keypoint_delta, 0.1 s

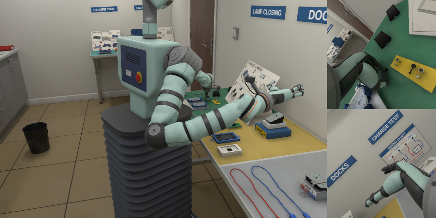R 402 290 862, 42 -5 91, 91 -5 -42, 81, tips 13 -10 103, 18 89 104, 3 90 105. L 281 654 1701, 0 100 0, -13 0 -99, 3, tips 14 -28 91, 15 -51 91, 6 -37 63. Base. Camera 652, -2 38 92, 100 4 0

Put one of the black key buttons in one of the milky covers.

R500500500499500500499500500 L500501500499501495500501504t500500500i500500501m500500500 B500500500
